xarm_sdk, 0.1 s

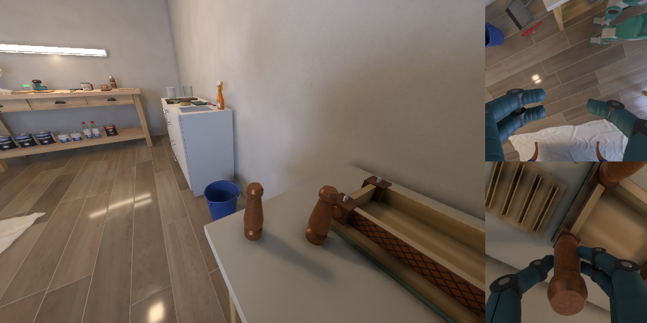R 347 -459 902, -1 0 -100, 46 89 -1, 26, tips 0 -22 145, 12 21 146, -12 22 146. L 361 302 1105, 0 0 -100, -100 -4 0, 48, tips 0 33 130, 12 -32 131, -12 -32 130. Base. Head 0 28. Camera 199 0 1068, 88 0 -47, 0 -100 0
right.set_servo_cartesian([346.7, -459.3, 901.5, -179.7, -0.5, 152.4])
right.set_gripper_position(177)
right.move_thumb(0.0, -22.1, 145.0)
right.move_index(11.5, 20.7, 145.8)
right.move_middle(-11.5, 21.7, 146.0)
left.set_servo_cartesian([361.1, 301.8, 1104.7, -179.7, 0.2, -87.6])
left.set_gripper_position(325)
left.move_thumb(0.0, 33.1, 129.8)
left.move_index(11.5, -32.4, 131.1)
left.move_middle(-11.5, -32.1, 130.4)
base.move(0.0, 0.0, 0.0)
head.move(0.0, 28.0)

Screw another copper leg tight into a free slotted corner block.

right.set_servo_cartesian([348.9, -458.5, 901.6, -179.7, 0.2, 123.4])
right.set_gripper_position(76)
right.move_thumb(0.0, 8.8, 130.0)
right.move_index(11.5, -2.0, 136.8)
right.move_middle(-11.5, -2.9, 136.1)
left.set_servo_cartesian([361.6, 301.9, 1104.5, -179.8, 0.1, -87.6])
left.move_thumb(0.0, 33.3, 129.7)
left.move_index(11.5, -32.6, 131.1)
left.move_middle(-11.5, -32.6, 131.2)
base.move(0.1, 0.0, 0.0)
